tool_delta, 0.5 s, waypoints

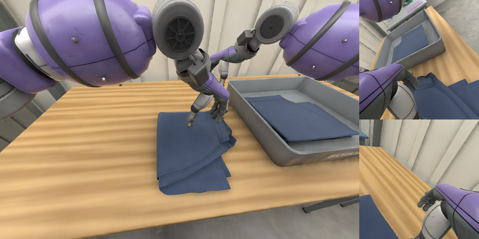R 114 209 414, -18 98 -4, -49 -5 87, 72, tips 15 3 125, 21 90 126, 4 90 125, -12 91 121. L 69 228 241, -13 99 -3, -91 -14 -39, 72, tips 15 -3 125, 21 -90 125, 4 -90 125, -13 -91 122. Base. Head -9 43. Camera 1151, 0 68 73, 100 0 0

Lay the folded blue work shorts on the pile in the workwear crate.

R498465498500497520497t500501500i500499500m500499500r500499500 L468527505505501510493t501496500i500503499m500503500r500503500 B500500500 E499500
